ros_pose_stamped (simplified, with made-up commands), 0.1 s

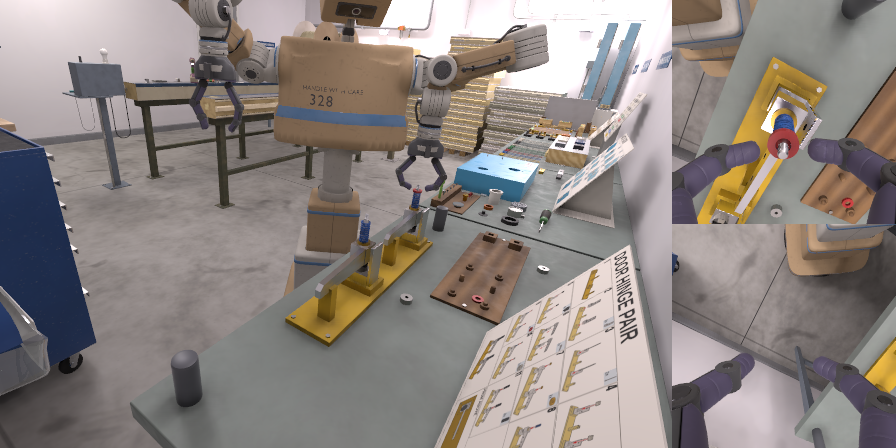R 357 -291 1147, 0 0 -100, 12 99 0, 50, tips 0 -33 146, 0 33 147. L 273 227 995, -2 -1 -100, 6 100 -1, 36, tips 0 26 130, 0 -26 131. Base. Camera 1217 -6 1311, -91 1 -42, -2 100 8
right_pose: {position: {x: 0.3571, y: -0.2912, z: 1.1467}, orientation: {x: -0.059, y: -0.998, z: 0.000, w: 0.000}}
right_gripper: {position: 0.0497}
right_thumb: {thumb_x: 0.0000, thumb_y: -0.0335, thumb_z: 0.1464}
right_index: {index_x: 0.0000, index_y: 0.0328, index_z: 0.1465}
left_pose: {position: {x: 0.2734, y: 0.2267, z: 0.9950}, orientation: {x: -0.031, y: -0.999, z: 0.004, w: 0.008}}
left_gripper: {position: 0.0357}
left_thumb: {thumb_x: 0.0000, thumb_y: 0.0262, thumb_z: 0.1298}
left_index: {index_x: 0.0000, index_y: -0.0261, index_z: 0.1306}
base: {forward: 0.0000, left: 0.0000, turn_left: 0.000}

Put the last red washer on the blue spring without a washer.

right_pose: {position: {x: 0.3572, y: -0.2913, z: 1.1467}, orientation: {x: -0.059, y: -0.998, z: 0.000, w: 0.000}}
right_thumb: {thumb_x: 0.0000, thumb_y: -0.0341, thumb_z: 0.1456}
right_index: {index_x: 0.0000, index_y: 0.0326, index_z: 0.1467}
left_pose: {position: {x: 0.2732, y: 0.2264, z: 1.0142}, orientation: {x: -0.031, y: -0.999, z: 0.004, w: 0.008}}
left_gripper: {position: 0.0356}
left_thumb: {thumb_x: 0.0000, thumb_y: 0.0260, thumb_z: 0.1298}
left_index: {index_x: 0.0000, index_y: -0.0259, index_z: 0.1305}
